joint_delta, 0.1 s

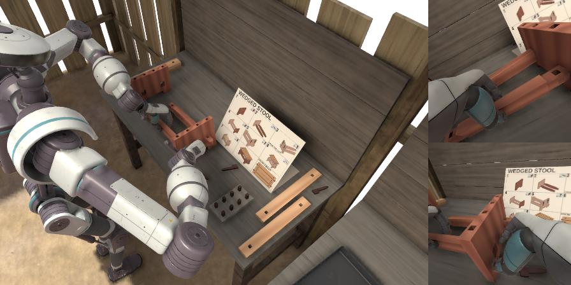R joints 70 71 -93 129 16 -33 103, 508 -163 87, 0 54 -84, 100 -1 0, 26, tips 20 26 153, 22 90 155, 9 54 92. L joints 84 46 -107 130 18 -75 104, 508 64 62, 0 -12 -99, -100 -2 0, 19, tips 21 -37 153, 31 -76 154, 5 -78 154. Torso joints 532. Base. Camera 53 -945 1323, 37 48 -79, 79 -61 0

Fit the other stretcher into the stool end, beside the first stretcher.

R499497499498500501500501t503499500i500500500m500500500 L501498501501501499500485t506459482i498526489m501514494 B500500500
